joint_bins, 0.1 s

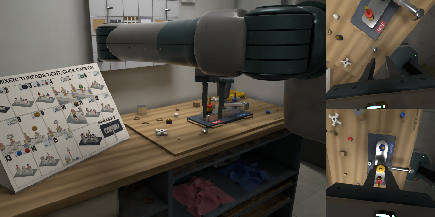R joints 91 36 -89 106 -89 91 -20, 589 -161 119, 0 0 -100, -100 0 0, 29. L joints 88 19 -90 119 -92 91 -122, 461 10 96, -1 0 -100, -67 -74 0, 41. Torso joints 653. Base. Camera -225 639 398, 81 -50 -29, -53 -85 0

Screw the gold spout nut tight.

128 128 128 128 128 128 171 0 128 128 128 128 128 128 128 81 128 128 128 128
